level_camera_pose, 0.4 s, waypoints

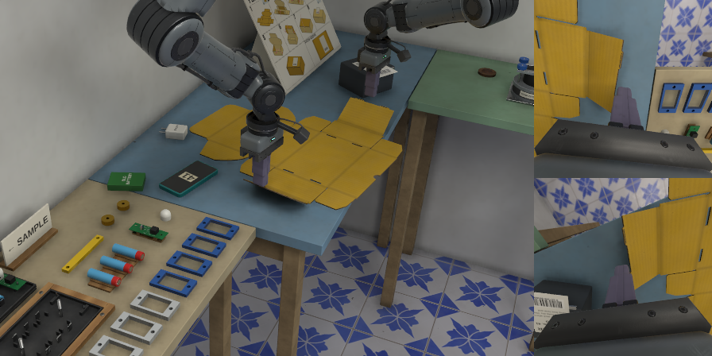R 316 836 1737, 0 100 0, -55 0 -84, 0. L 19 835 1280, 0 100 0, -55 0 -83, 0. Base. Camera 913, 2 54 84, 100 -4 0
R579709684500600500445500416000 L505709570500600500445500417000 B500500500

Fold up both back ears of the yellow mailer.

R558714688500600500445500416001 L492714588500600500446500416000
